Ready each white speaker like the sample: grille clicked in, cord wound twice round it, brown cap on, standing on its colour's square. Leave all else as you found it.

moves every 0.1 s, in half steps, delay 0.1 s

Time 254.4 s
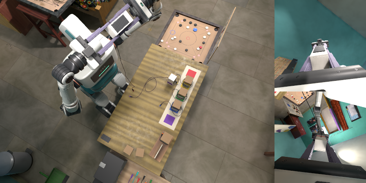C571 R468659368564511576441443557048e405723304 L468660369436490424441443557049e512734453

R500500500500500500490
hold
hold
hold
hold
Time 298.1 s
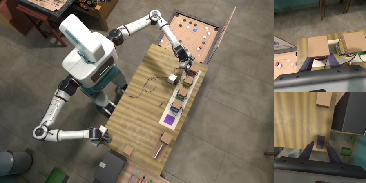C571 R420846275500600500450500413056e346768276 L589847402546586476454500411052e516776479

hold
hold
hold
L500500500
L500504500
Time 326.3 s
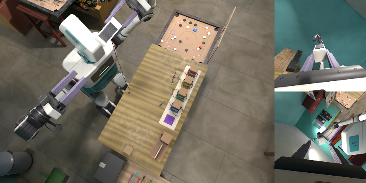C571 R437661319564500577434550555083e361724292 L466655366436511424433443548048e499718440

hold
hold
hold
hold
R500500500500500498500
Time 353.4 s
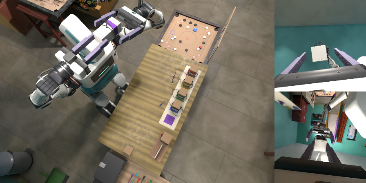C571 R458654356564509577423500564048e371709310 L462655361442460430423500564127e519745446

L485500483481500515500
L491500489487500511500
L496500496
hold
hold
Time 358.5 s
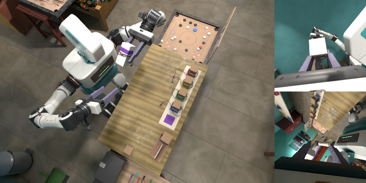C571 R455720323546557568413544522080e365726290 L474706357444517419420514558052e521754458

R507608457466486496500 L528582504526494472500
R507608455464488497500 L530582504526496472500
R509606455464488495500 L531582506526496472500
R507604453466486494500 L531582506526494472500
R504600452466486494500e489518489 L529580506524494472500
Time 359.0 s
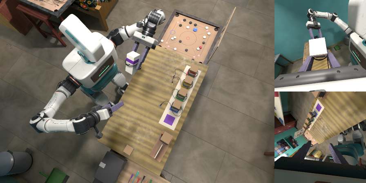C571 R457750311542575552414551495080e363732285 L482730359457550425422521558052e520753459

R502592448466488494500e485516493 L531580506524494472500
R500584444464488495500e485518491 L533580508526494472500
R498582440464486495500e487520491 L531576510526494472500
R497580438466486494500e485520491 L531574508524496472500
R497580438466488494500 L527562506520496478500
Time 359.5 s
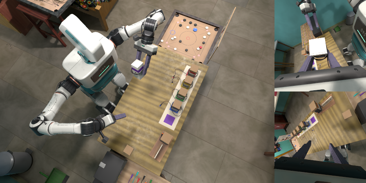C571 R458777294541587528421549464080e358739282 L492754361480577439425528560052e519751457

R499578438464488495500 L519544507515496485500
R499578438464486495500 L510526505509498489500
R497578438464486495500 L504510502
R497576438466488494500
R500576440466488494500e481526493
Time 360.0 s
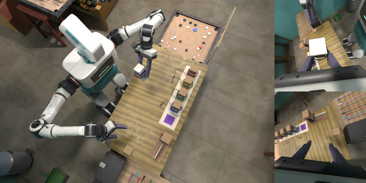C571 R457797278543590505429538441080e354745280 L495761362488583445427530561052e519750456

R500576440464486495500e483528493
R499576438464486495500e483542489
R502576440466486494500e485546489
R506580445466488494500e489548489
R509584455466488494500
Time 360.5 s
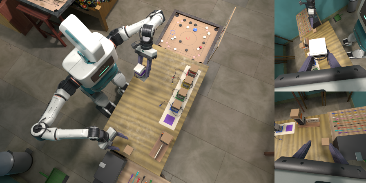C571 R458821260549585480440516421080e350758276 L495761361488583445427530561052e519750456

R514586467468488494500
R515576479473490494500e507542489
R511554491482492495500e510530493
R506532494488496497500e510514497
Re502508498
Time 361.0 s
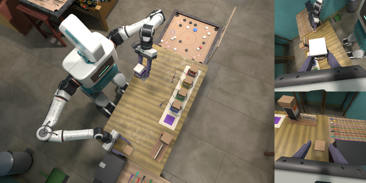C571 R461838255554577467448501415080e352765274 L495761361488583445427529561052e519750456

R502502500
hold
hold
hold
hold
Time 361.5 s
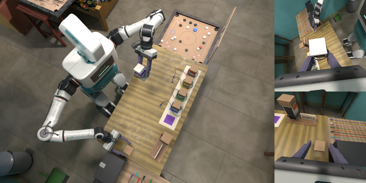C571 R461839255555576466448500415080e352767274 L495761361488583445427530561052e520750456

hold
hold
R502508498
R506518494
R509532491 L500498500
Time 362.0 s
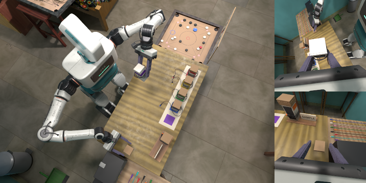C571 R462840255555576466448500415080e353767274 L495761362488583445427530561052e520750456

R511542491
R510544495
R506540496500500500497
R504528498
R502518500
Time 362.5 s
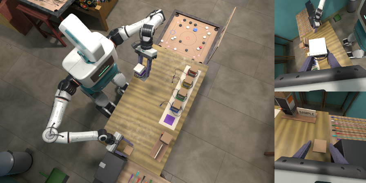C571 R464851253555577467448500415080e357770273 L495760362488583445427530561052e520750456

R502508500500500500497
Re504494500
R500500500500500500497
hold
R498500500500500500497
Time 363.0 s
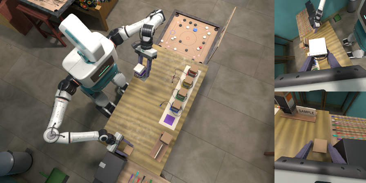C571 R465852253555577467448500415071e359770272 L495761362488583445427530561052e520750456

hold
R500498500500500500497
hold
R500500500500500500497
hold
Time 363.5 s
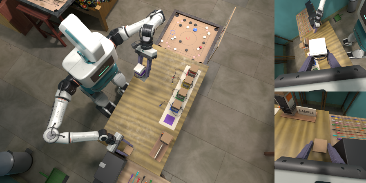C571 R464852253555577467448500415062e359770272 L495760362488583445427530561052e519750456

R500500500500502500497
hold
R500500500500500500497
hold
R500500500500500500497
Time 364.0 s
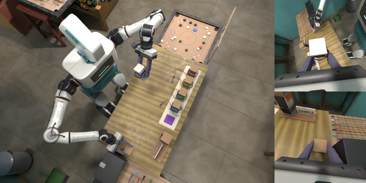C571 R464852253555577466447500415057e359770272 L495760362488583445427530561052e519750456

hold
hold
R500488500
R500470502500498500500
R496444504498494500500
R488422507498490500500
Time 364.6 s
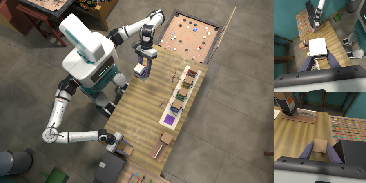C571 R465848253555577467448500414056e358769273 L495760361488583445427530561052e519750456

R481408513496482498500e445476516
R474402522494476498500e437484521
R470400526494470498500e434492525
R468400526494466498500
R470404532494466498500
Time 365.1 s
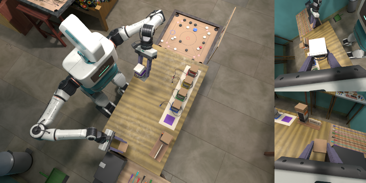C571 R457819259564574477471495404056e339766279 L495761362488583445427529561052e519750456

R475406538492468501500
R488412549492470501500
R501418562494472498500
R513424573496472498500
R520428579496474500500
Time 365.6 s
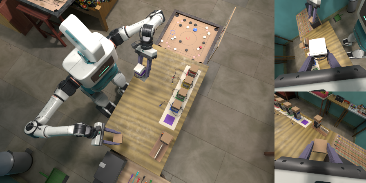C571 R454797272569572489496489401056e334766281 L495760361488583445427530561052e519750456

R522428583494474500500e526456496
R522428585494474498500e526454498
R522430583496474498500e532452500
R522430583496474498500
R522428583496474498500
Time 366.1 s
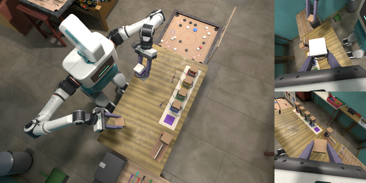C571 R460777295570571503520484403056e342754280 L495760362488583445427530561052e519750456

R520430583496474498500
R520428583496474498500
R520428581494474498500
R522430583494474496500e543448517
R520430583496474496500e546448521
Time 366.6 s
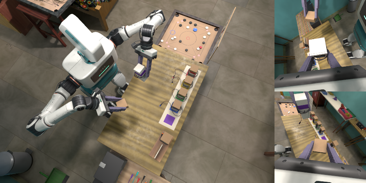C571 R466758318568571516543479412056e353740282 L495761361488583445427530561052e519750456

R520428583496474498500e550452522
R520430583496474498500
R522434583494476498500
R526440582496476498500
R536456584496478496500
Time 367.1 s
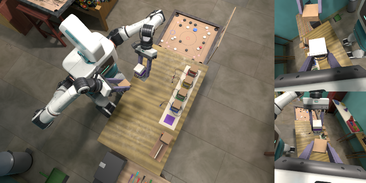C571 R471739341564572528563474426056e368727289 L495760361488583445427530561052e519750456

R548474581496480498500e565468537
R556490576498484498500e565472539
R557502570498488498500
R546508553500492498500
R533510536500496498500
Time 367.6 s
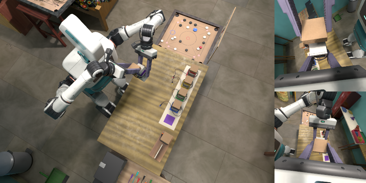C571 R485734362559572536573471438056e387718300 L495760362488583445427530561052e519750456

R519506519
R511504509
hold
hold
hold
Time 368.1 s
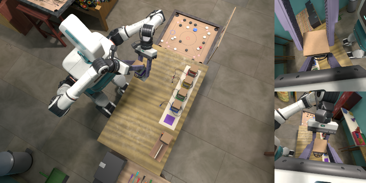C571 R489736366559572536574471439056e392718303 L495760362488583445427530561052e519750456

hold
R500500500
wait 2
R500502500
hold
R502504502502500498500
R502508502
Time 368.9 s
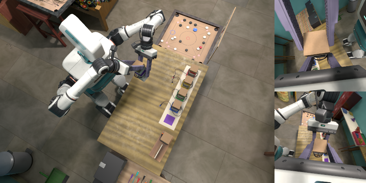C571 R489736366560571537573470439056e392718302 L495760362488583445427530561052e519750456

R502510500
R502510498
R502512498
R504514498
R504518498
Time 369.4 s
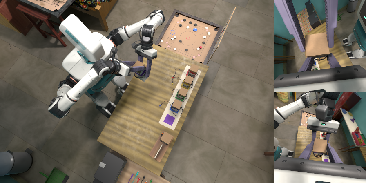C571 R490739365560571537573470439056e392719301 L495761362488583446427529561052e519750456

R504522498
R504516498
R502510498
R502508500
hold
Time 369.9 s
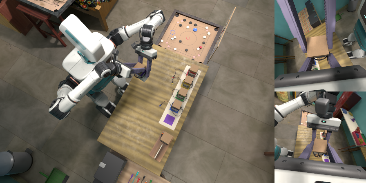C571 R490742365560571537573470439056e392720300 L495761361488583446427530561052e519750456

hold
R500502500500500500524
R500500500
R500500500
R500500502
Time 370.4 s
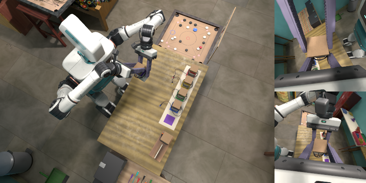C571 R490742365560571537573471439067e392720300 L495761361488583445427530561052e519750456

hold
R498496500
R492488495
R481478487
R464470475
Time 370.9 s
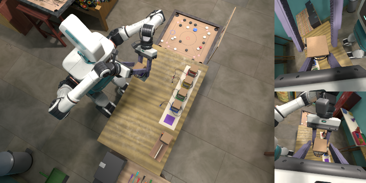C571 R488740364560571537573470439080e390720299 L495760362488583445427530561052e519750456

R449468460e455502483
R440484444e442512470 L502498496500496502500
R435502431e437528458 L505496492498490502500
R432518423e433540455 L511496481498480504500
R432526421 L516496475498472504500
